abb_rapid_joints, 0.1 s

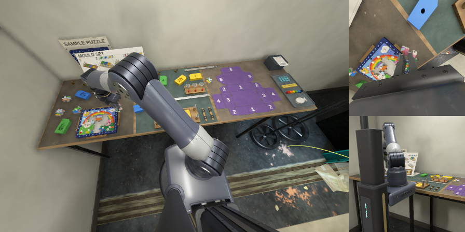R joints -49 54 58 -1 68 75, 453 436 135, 0 -1 -100, -43 -90 2, 10. Torso joints 524. Base. Camera 25 146 732, 46 -7 -88, -15 -99 0
MoveAbsJ [-49.2,54.3,57.6,-0.9,68.4,75.0], vmax, fine, tool0;
g_MoveTo 10.3;
Set_torso [523.7];
Set_base [0.0,0.0,0.0];

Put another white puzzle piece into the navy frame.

MoveAbsJ [-53.0,59.4,48.0,-1.0,72.4,90.3], vmax, fine, tool0;
g_MoveTo 6.5;
